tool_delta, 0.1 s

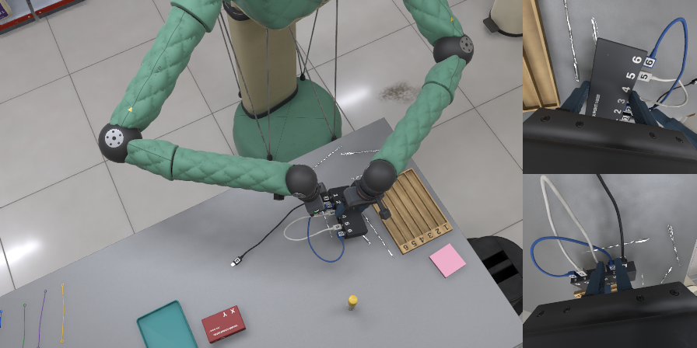R 66 1593 621, 25 97 5, -29 2 96, 18. L 160 1628 613, -32 94 -11, -89 -34 -29, 70. Camera 1692, -6 91 41, 100 6 0

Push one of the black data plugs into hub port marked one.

R506498449 L500500499500500500490
